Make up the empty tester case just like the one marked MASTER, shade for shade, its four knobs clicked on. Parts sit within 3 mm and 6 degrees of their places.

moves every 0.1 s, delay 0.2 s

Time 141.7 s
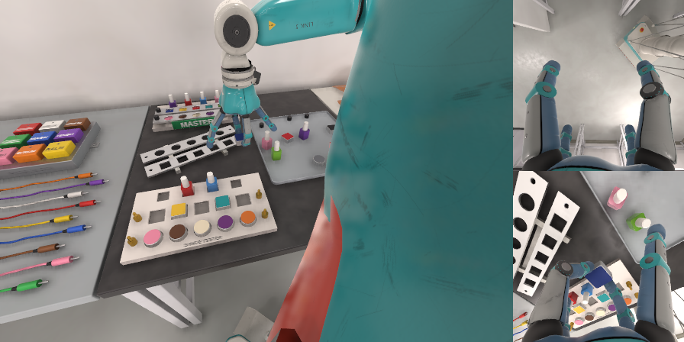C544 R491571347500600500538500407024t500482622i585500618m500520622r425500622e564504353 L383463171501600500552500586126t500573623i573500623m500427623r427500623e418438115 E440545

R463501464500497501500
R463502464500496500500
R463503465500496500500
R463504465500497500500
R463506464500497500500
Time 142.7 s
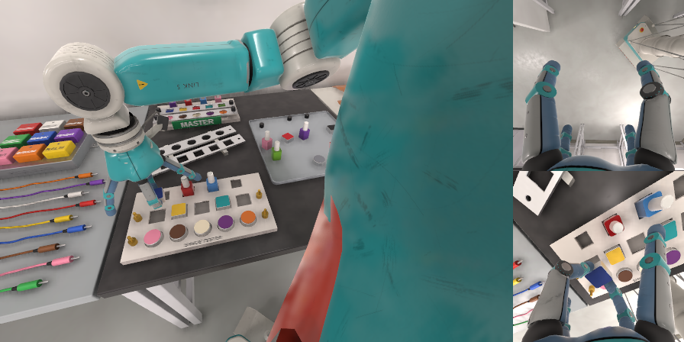C544 R451579311501600500549500413024t500482622i585500618m500520622r425500622e520522338 L383463171501600500552500586126t500573623i573500623m500427623r427500623e419438115 E440545

R499507499
R501502500
R501500500
hold
hold
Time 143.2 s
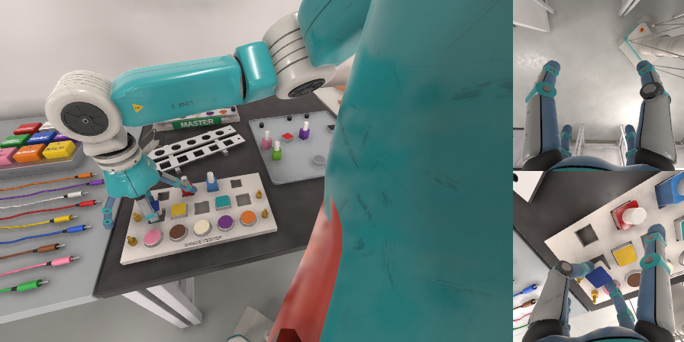C544 R449585309500600500550500413024t500482622i585500618m500520622r425500622e517524334 L383463171501600500552500586126t500573623i573500623m500427623r427500623e418438115 E440545

hold
Ri504500497r489500494
hold
Ri504500497r489500493
Ri504500497r489500493
Rr489500492
Ri504500497r491500492
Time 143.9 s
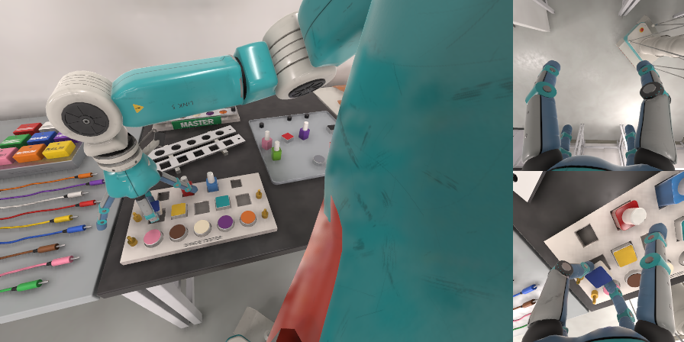C544 R449585309500600500550500413024t500482622i586500617m500520622r414500616e517524334 L383463171501600500552500586126t500573623i573500623m500427623r427500623e418438115 E440545

Ri504500497r496500496
Ri504500497r496500496
hold
hold
R501500500501505499500
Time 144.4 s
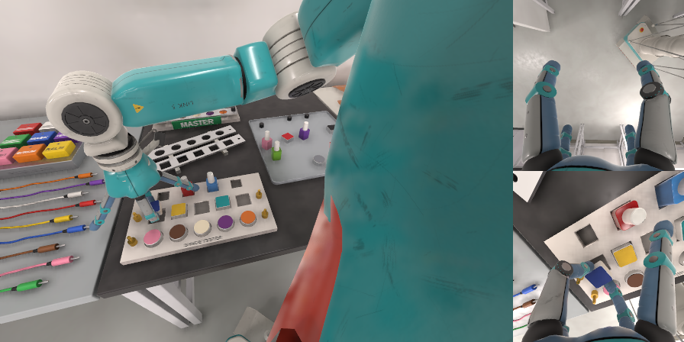C544 R449585309500600500550500413024t500482622i591500613m500520622r406500610e517524334 L383463171501600500552500586126t500573623i573500623m500427623r427500623e418438115 E440545

R501501500501510499500
R501502500500511499500
R500502500500510500500
R500506500500506500500
R500510500e501506493
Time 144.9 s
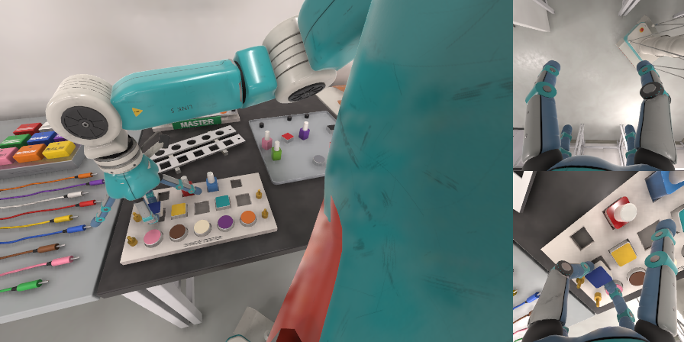C544 R449586309501600500540500408024t500482622i592500613m500520622r404500609e517525333 L383463171501600500552500586126t500573623i573500623m500427623r427500623e418438115 E440545

R501508500
R501503500
hold
R500500500
hold
hold
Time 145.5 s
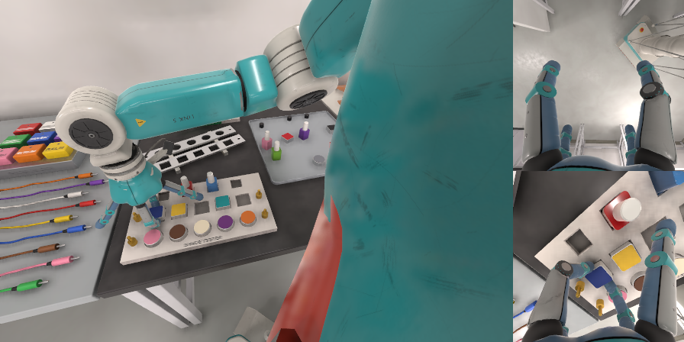C544 R449589309501600500535500406024t500482622i592500613m500520622r404500609e517527331 L383463171501600500552500586126t500573623i573500623m500427623r427500623e418438115 E440545

Rt500510495i502500498m500485493r498500498
Rt500501500i501500500m500499500r499500500
Rt500499500m500501500
R501500500t500498500m500502500
Rt500497500m500503500r501500501
Ri499500501r502500502
Rt500497500i498500502
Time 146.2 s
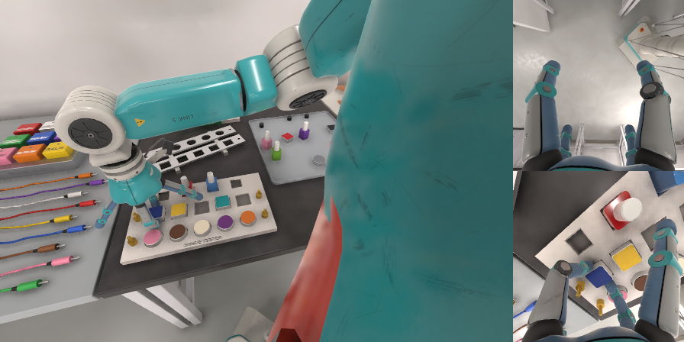C544 R449589309501600500535500406028t500481623i591500612m500522623r404500609e517527331 L383463171501600500552500586126t500573623i573500623m500427623r427500623e418438115 E440545

Ri499500501m500502500r500500501
Ri501500500r499500499
R501499500t500498500
Rm500502501r499500499
R500498500m500502501
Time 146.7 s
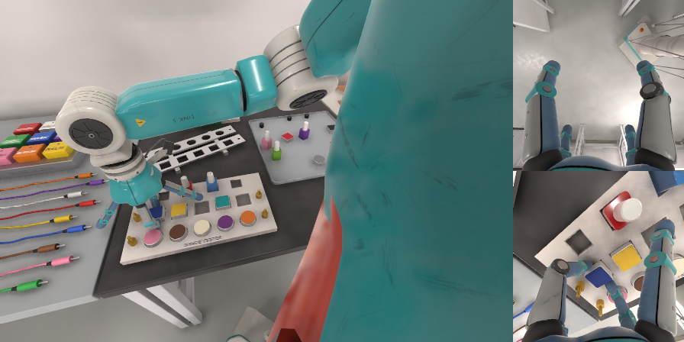C544 R449589309501600500535500406031t500478622i591500613m500523622r405500610e517527331 L383463171501600500552500586126t500573623i573500623m500427623r427500623e418438115 E440545

R500496500i500500501
R500494499t500501500
R501489499t500500501i502500499m500499500
R501484500t500499501i503500497m500499500
R505478502500499500500r498500498
